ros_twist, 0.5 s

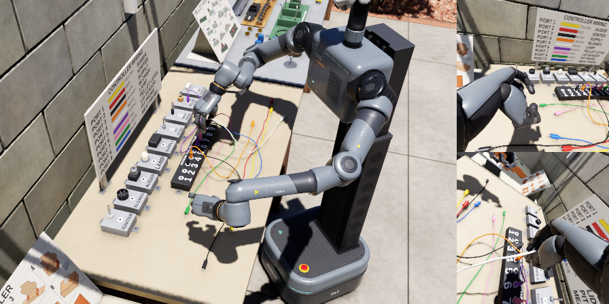R 543 -145 190, 11 -6 -99, 91 41 8, 4, tips 17 34 123, 24 55 124, 6 54 125, -13 42 57. L 680 200 175, -31 -63 -71, -87 49 -6, 10, tips 17 -27 108, 26 -64 109, 6 -44 74, -13 -40 66. Base. Camera 1090 1214 1361, -32 -67 -66, -91 41 3

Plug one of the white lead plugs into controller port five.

right_twist: {linear: {x: 0.002, y: -0.030, z: -0.146}, angular: {x: 0.09, y: 0.07, z: -0.10}}
right_gripper: {position: 0.000}
right_thumb: {thumb_x: -0.002, thumb_y: 0.001, thumb_z: -0.001}
right_index: {index_x: 0.000, index_y: 0.001, index_z: 0.002}
right_middle: {middle_x: 0.000, middle_y: -0.002, middle_z: -0.002}
right_ring: {ring_x: 0.000, ring_y: 0.004, ring_z: -0.003}
left_twist: {linear: {x: 0.072, y: 0.146, z: -0.076}, angular: {x: 0.64, y: -0.24, z: 0.19}}
left_gripper: {position: 0.010}
left_thumb: {thumb_x: 0.000, thumb_y: 0.000, thumb_z: 0.000}
left_index: {index_x: 0.000, index_y: 0.000, index_z: 0.000}
left_middle: {middle_x: 0.000, middle_y: 0.000, middle_z: 0.000}
left_ring: {ring_x: 0.000, ring_y: 0.000, ring_z: 0.000}
cmd_vel: {linear: {x: 0.000, y: 0.000}, angular: {z: 0.000}}
